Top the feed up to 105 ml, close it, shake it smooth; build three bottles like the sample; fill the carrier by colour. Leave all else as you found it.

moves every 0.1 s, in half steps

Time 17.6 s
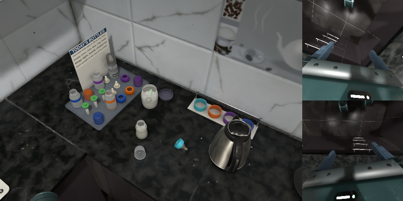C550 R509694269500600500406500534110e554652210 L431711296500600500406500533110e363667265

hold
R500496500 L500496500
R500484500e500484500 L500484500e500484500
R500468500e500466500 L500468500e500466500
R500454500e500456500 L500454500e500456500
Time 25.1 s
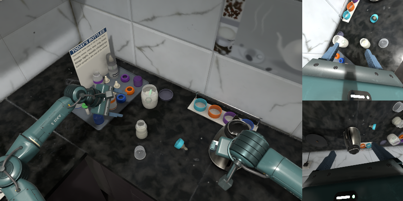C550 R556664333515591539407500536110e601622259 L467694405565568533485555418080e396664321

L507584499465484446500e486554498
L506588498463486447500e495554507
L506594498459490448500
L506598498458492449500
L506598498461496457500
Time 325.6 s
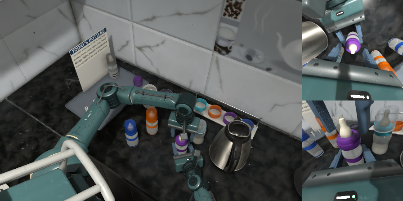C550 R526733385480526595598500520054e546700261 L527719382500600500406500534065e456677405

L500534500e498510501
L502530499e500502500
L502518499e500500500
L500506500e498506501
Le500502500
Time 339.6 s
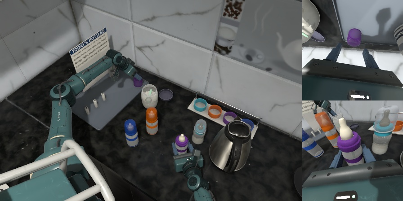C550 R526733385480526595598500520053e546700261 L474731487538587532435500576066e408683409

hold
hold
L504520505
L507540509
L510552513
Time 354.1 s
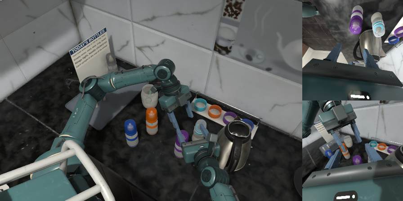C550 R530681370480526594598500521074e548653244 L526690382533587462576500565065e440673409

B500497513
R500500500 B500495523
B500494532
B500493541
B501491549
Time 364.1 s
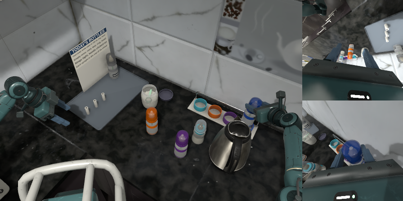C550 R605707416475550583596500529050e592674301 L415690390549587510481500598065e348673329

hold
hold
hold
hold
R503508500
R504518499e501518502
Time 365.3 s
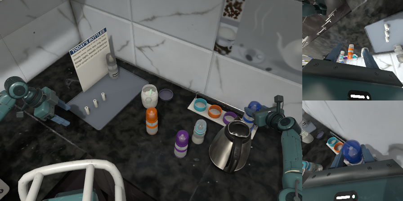C550 R605712416476550583596500528050e592678301 L415690390549587509481500598065e348673329

R500510500
R500520500500500503500
R500526500
R500526500500500500514e500520500 Le500498500
R497516500
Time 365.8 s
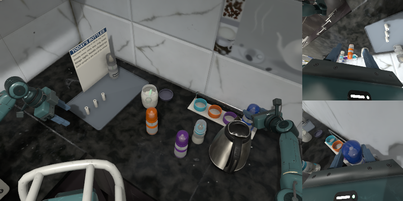C550 R605717416476550583596500528057e592681301 L415690390549587509482500598065e348673329

hold
R500500500
hold
hold
R504480489
R507458477500500500510
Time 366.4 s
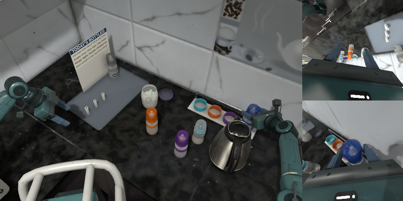C550 R605716416475550583596500528064e592681300 L415690390549587509481500598065e348673329

R509444470499498498500
R508440471498494497500
R505426478494488492500
R498414484490484487500
R476422486487480487500
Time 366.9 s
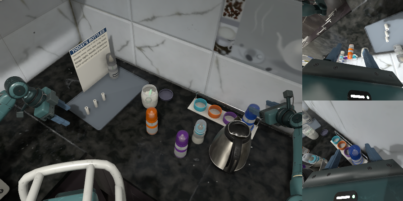C550 R607698409472555579593496536074e593675296 L415690390549587509481500598065e348673329

R451442483486476486500
R419464472485470481500e499472496
R393476465484464480500e500474487
R392488463484462482500
R399496465484460482500
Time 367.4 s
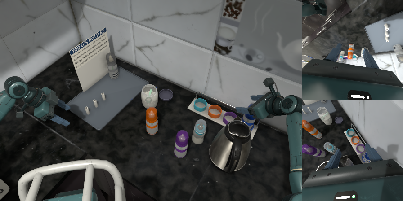C550 R585688401463570561578488562074e593668296 L415690390549587510482500598065e348672329

R400502464483458485500
R395502463484456487500
R387504460484452487500
R378508456483448488500e482476529
R374516454483448491500
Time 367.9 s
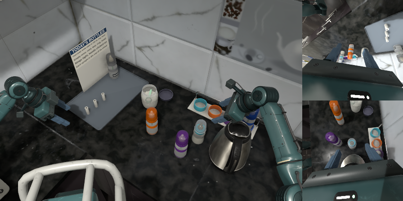C550 R556689390454583531543491590074e590664302 L415690390549587509481500598065e348673329

R378524456485452494500
R395542461488460497500
R417556469492468499500
R448556480493478501500
R475546491496486501500
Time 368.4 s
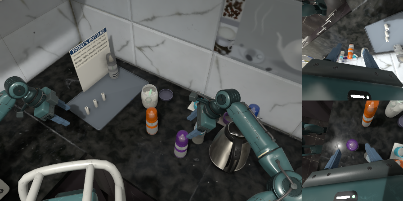C550 R531700381451587506511499599074e586665309 L415690390549587509481500598065e348673329

R493526498
R499510498
hold
hold
hold
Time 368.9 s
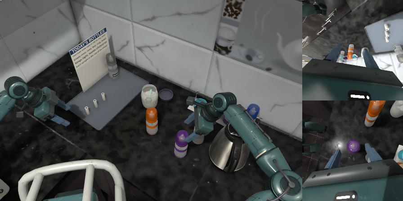C550 R530704381450587504508500600074e586666310 L415690390549587509481500598065e348673329

R494522502
R487544503e498506507
R484556502
R484554502
R487550503
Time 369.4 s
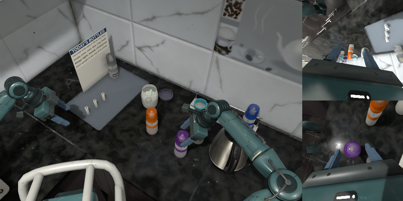C550 R526716381450587504508500600074e586669311 L415690390549587510481500598065e348673329

R490542500
R494524499
hold
R500500500
R500500500500500500492
hold
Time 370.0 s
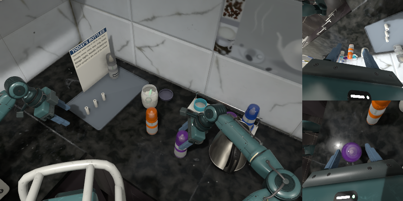C550 R525720381450587504508500600072e586670312 L415690390549587509481500598065e348673329

hold
R500500500500500500492
hold
R500500500500500500492
hold
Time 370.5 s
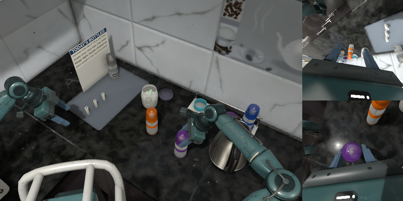C550 R525720381450587504508500600051e586670312 L415690390549587509481500598065e348673329

R500500500500500500492
hold
R500500500500500500492
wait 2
R500476503500502500500
R502454509500506500500
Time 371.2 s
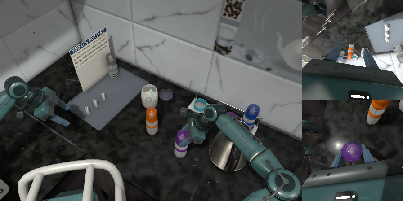C550 R525719382450587504508500600050e586670312 L415690390549587509481500598065e348673329

R508450529500512500500
R514462550500518500500e483482521
R521474572500526500500e477482529
R527482586500534500500e472486535
R526488584502534499500e470490536
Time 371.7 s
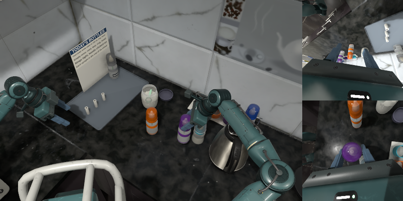C550 R530709396452587513528501596050e581666318 L415690390549587510481500598065e348672329

R525492577502534499500e472492532
R532490576502538499500e471492531
R543490581500544500500e468494530
R567490582502552499500e471494528
R592492575502560499500
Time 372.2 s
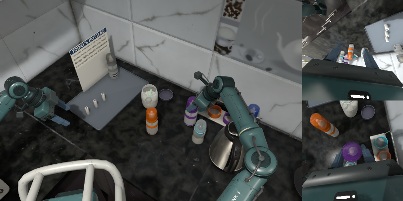C550 R541706418461587530562501578050e572664327 L415690390549587510481500598065e348672329

R611494557502562499500
R619498538502560499500
R620502520502554499500
R617504507502548499500
R610504497500542500500e508498497
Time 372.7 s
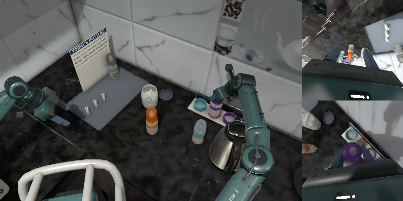C550 R571706427481587546593500537050e572665327 L415690390549587510481500598065e348672329

R597504494500534500500
R575502495502522499500
R553504496499514498500
R529502498
hold
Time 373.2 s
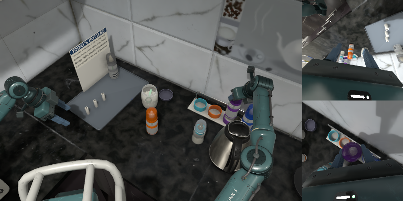C550 R589707426491587549598500518050e571666328 L415690390549587509481500598065e347672329

hold
hold
hold
R502510499
R503520498503500500500
R503526498
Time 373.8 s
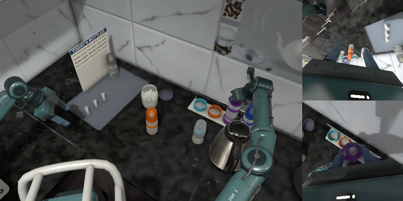C550 R590709426491587549598500518050e573667327 L415690390549587509481500598065e348672329

R502524499
R500514500
hold
hold
R500510500
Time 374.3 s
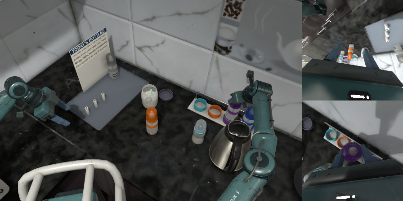C550 R590712426491586550598500518050e574668326 L415690390549587509481500598065e348672329

R500522500
R500528500
R500526500500500500514
hold
R500504500
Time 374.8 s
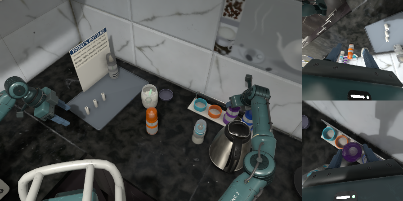C550 R590718426491586550598500518064e575671326 L415690390549587509481500598065e348672329

hold
hold
hold
R501482494
R501462489
R503452488
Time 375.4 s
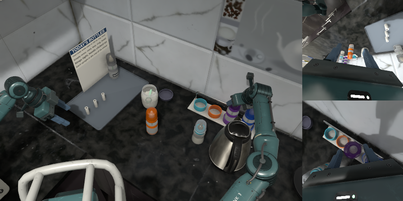C550 R590713424491586550598500518064e576669325 L415690390549587509481500598065e348672329

R503456488500498500510
R500458487506486498500e513478477
R499454486516472495500
R501440476527460489500
R502424468536452481500
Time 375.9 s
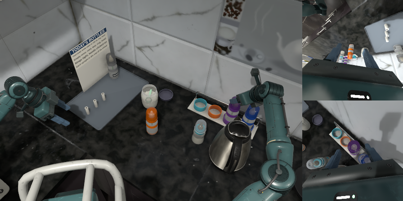C550 R590699419484579559591489540074e582665316 L415690390549587509481500598065e348673329

R505416461541450475500
R508416455542450469500
R513424449540454463500
R517432444539460456500
R520442441536464449500
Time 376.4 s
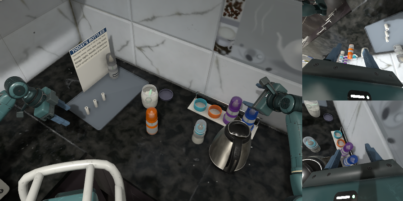C550 R594678406479560578557443559074e593668295 L415690390549587509482500598065e348673329

R523448439533468446500
R524458437527472441500
R526468436522476437500
R526474439518480435500
R524480443514482433500
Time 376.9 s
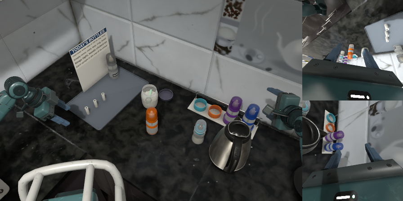C550 R601669389492550586500413550074e597676277 L415690390549587509482500598065e348673329

R521482445507484431500
R518484448503484429500
R516486452498484430500
R512488457494486431500
R507488461491486431500
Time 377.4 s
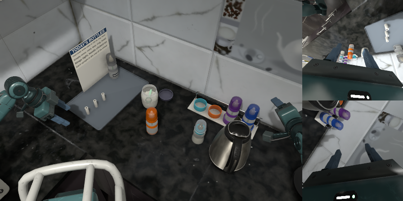C550 R605665376513548587440434545074e598681267 L415690390549587509481500598065e348673329

R503488465488486430500
R499490470484486431500e500510497 Le498500501
R495490478481486434500
R491488482479484435500
R488492484476484435500
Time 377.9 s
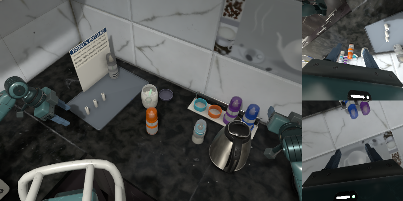C550 R604662368532547582409491540074e597682265 L415690390549587509482500598065e348673329

R484492490475482436500
R481494495472482435500
R477496500472482435500
R472496504470482437500
R471498508469480438500
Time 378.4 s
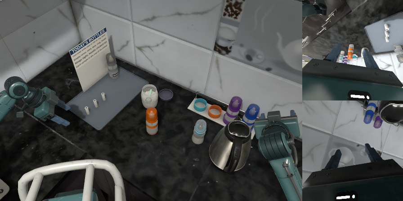C550 R597660368546544577418553519074e598679269 L415690390549587509481500598065e348673329

R467502510467480439500
R466506514467480439500
R461506518466478440500
R458510521464478442500
R456514522465478443500
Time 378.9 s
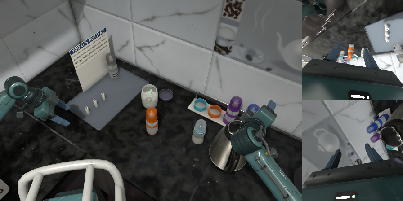C550 R587662372555539574459590483074e597674277 L415690390549587510481500598065e348673329

R453518524465478443500e494478535
R451520526464476442500e493476536
R447522527464476442500e491476540
R444530526463476443500e488476546
R441534529463476443500
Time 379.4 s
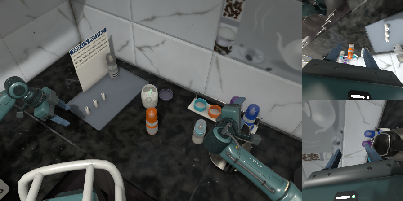C550 R573669379559533574517585450074e595668288 L415690390549587510481500598065e348673329

R438538528464476444500
R434544526464476444500
R433548525464474444500
R431552522464474444500
R428556519464476444500e464474564
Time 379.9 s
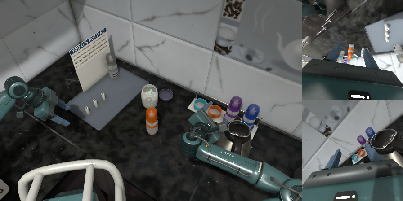C550 R555681386557527577565542437074e589663303 L415690390549587510481500598065e348673329

R429560513465478446500
R433556509468480449500
R447550504473484463500
R462542500481488476500
R479548499490494487500
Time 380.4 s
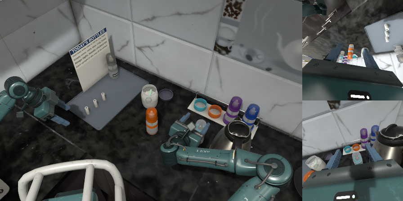C550 R541695387555526580582501443074e579660318 L415690390549587510481500598065e348673329

R494564499
R501588502e491536525
R500610500e486546531
R499616498e479554535
R500608500e482554529
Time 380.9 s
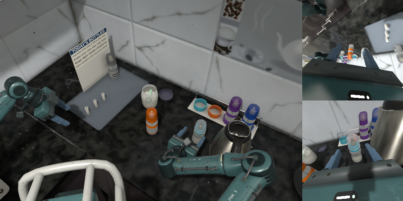C550 R540721388555526579582500443074e574670326 L415690390549587510481500598065e348673329

R500584500e486544521
R499558498e488532514
R499528498e497516505
R500508500e498504501
hold
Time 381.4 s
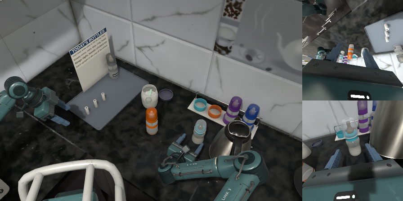C550 R540732387555526579582500443074e572677330 L415690390549587510481500598065e348673329

hold
hold
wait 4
R516502518e517512486
R531506536e522516480
R536510543e516512485
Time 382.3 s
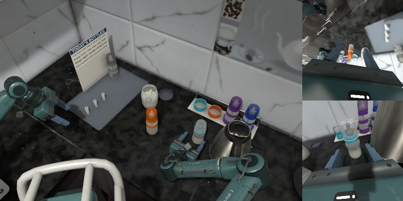C550 R544732391555526579582500443074e574679327 L415690390549587510482500598065e347672329

R531512542e513514487 Le501506502
R527510537e513516487
R523512533e508514491
R513506520
hold
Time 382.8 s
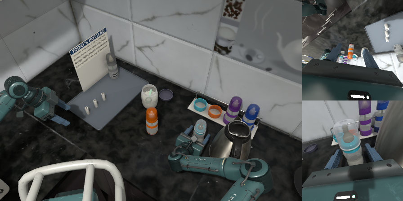C550 R550735400555526579582500443074e576682325 L415690390549587510482500598065e348673329

R500502500
R500500500500498500492
hold
R500500500500500500492
R500500500500500500492
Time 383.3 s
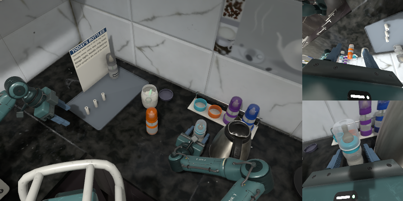C550 R550735400555526580582500443065e576682325 L415690390549587509481500598065e348673329

hold
R500500500500500500492
hold
R500500500500500500492
hold
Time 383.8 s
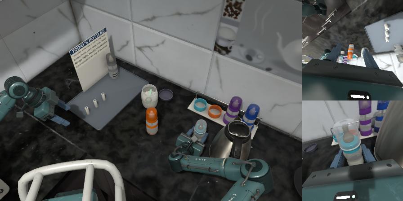C550 R550735400555526580582500443052e576682325 L415690390549587509481500598065e348673329

hold
hold
hold
R500478500
R500456503
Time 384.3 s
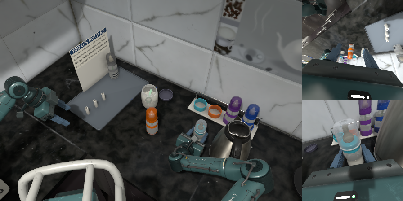C550 R550734400555526580583500444052e577682325 L415690390549587509481500598065e348673329

R502448519500502500500
R504454538
R506468566500502500500
R509482589502504499500e464492536
R511488608502504499500e452498546
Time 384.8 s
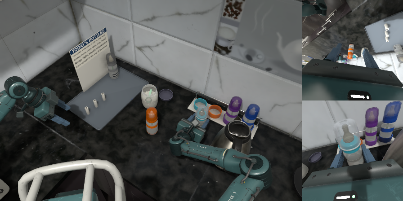C550 R552723414557526578581500442052e573677328 L415690390549587510481500598065e348673329

R511488614500504500500e448500544
R511488608e443508545
R510490597500502500500e443508540
R507490573e454512532
R504494548e469510519
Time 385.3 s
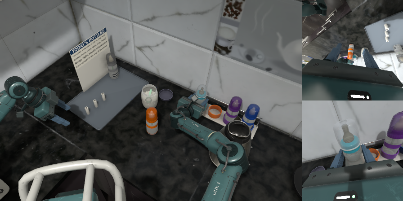C550 R555721440559526577579500439052e559679339 L415690390549587509481500598065e348673329

R503498523
R501500507
hold
hold
R500500500
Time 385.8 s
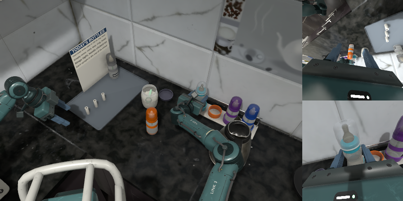C550 R555720443559526577580500439052e557680340 L415690390549587509481500598065e348673329

hold
hold
R510508515
R521518529
R519528528
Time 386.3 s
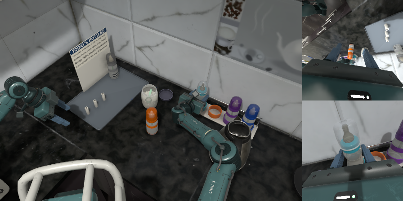C550 R557722447559526577580500439052e555682341 L415690390549587510481500598065e348673329

R514530517
R506526508
R502520503
R497514500501500502500
hold
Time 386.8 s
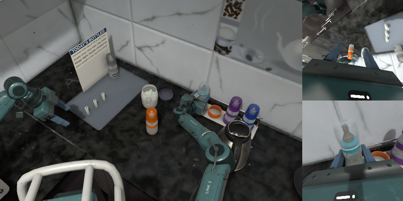C550 R559727449559524577579500439052e552686342 L415690389549587510481500598065e348673329

R498514501
hold
hold
R500506500
R502500499
